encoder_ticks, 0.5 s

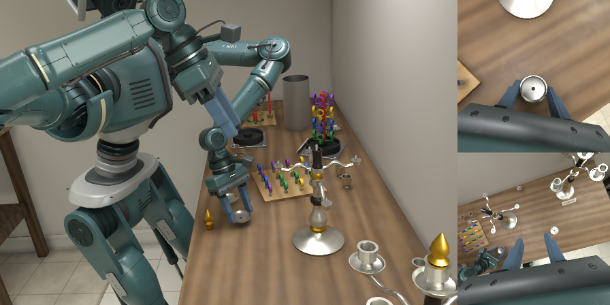R joints 130 66 -102 119 -79 83 38, 434 -254 1183, 41 12 -90, 27 -96 0, 42. L joints 89 9 -127 121 -136 63 106, 321 1 828, 33 -14 -94, -41 -91 -1, 53. Torso joints 427. Base. Camera 708 -873 1439, -38 83 -41, 92 37 -10
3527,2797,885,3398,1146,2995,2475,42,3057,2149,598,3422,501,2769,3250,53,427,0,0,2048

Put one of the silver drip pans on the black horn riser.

3527,2797,884,3399,1145,2994,2475,42,3205,2191,694,3472,693,2769,3159,43,428,0,0,2048
